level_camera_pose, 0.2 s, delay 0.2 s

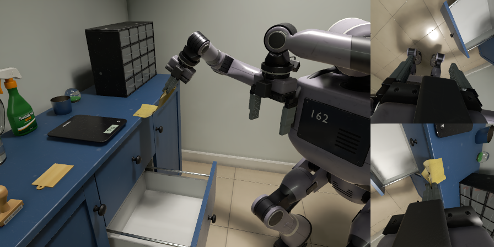R -73 306 901, -55 82 14, -78 -57 26, 3. L 213 292 589, 0 100 0, -51 0 86, 94. Camera 1210, -1 45 89, 100 2 0
R482577475445582514422443526003 L553573397500600500449500586094

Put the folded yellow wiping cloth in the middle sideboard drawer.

R488581466460591511424460551000
